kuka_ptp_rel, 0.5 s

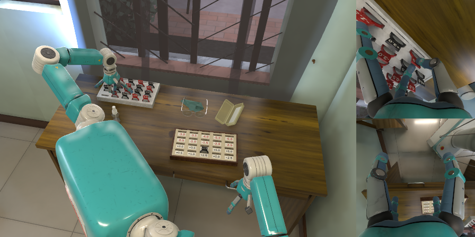R joints 75 71 -42 119 103 -108 -23, 397 -277 182, 0 0 -100, 0 100 0, 126, tips 0 -73 123, 72 0 123, 0 72 123, -72 0 123. L joints 74 124 -93 111 -73 66 -135, 274 600 68, -1 -1 -100, -68 -73 1, 6, tips 0 10 123, 96 0 109, 0 -10 123, -96 0 108. Torso joints 303. Base. Camera -80 -592 1197, 35 56 -75, 85 -53 0

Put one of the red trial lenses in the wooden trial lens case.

L: PTP_REL {A1 -0.20, A2 -0.13, A3 -0.18, A4 0.12, A5 -0.12, A6 -0.41, A7 0.14}
L: GRIP(0.0)
L: SET_thumb({thumb_x 0.0, thumb_y -4.8, thumb_z -2.4})
L: SET_index({index_x -2.1, index_y 0.0, index_z 1.7})
L: SET_middle({middle_x 0.0, middle_y 7.6, middle_z -4.5})
L: SET_ring({ring_x 2.7, ring_y 0.0, ring_z 1.9})
